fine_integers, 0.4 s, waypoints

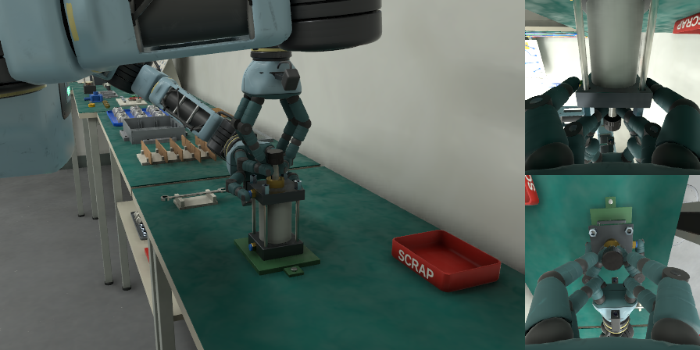R 408 -11 169, 0 0 -100, -100 4 0, 33, tips 19 -25 131, 19 25 131, -19 23 131, -19 -23 131. L 407 -22 121, 0 -100 -7, 100 0 0, 70, tips 18 40 131, 19 -46 132, -19 -10 131, -19 11 130. Base. Camera 120 -714 359, 35 89 -29, 93 -36 -1
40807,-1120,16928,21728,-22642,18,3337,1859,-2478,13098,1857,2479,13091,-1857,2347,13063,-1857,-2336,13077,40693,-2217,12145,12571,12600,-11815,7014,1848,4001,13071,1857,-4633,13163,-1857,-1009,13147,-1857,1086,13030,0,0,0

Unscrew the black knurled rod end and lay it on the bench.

42418,-2178,16941,6734,-30640,-29,3340,1859,-2462,13097,1857,2525,13094,-1857,2331,13043,-1857,-2401,13091,40690,-2181,12133,12568,12612,-11790,5525,1857,1316,12588,1857,46,12063,-1857,2874,10153,-1857,-2640,10503,-4,-1,0
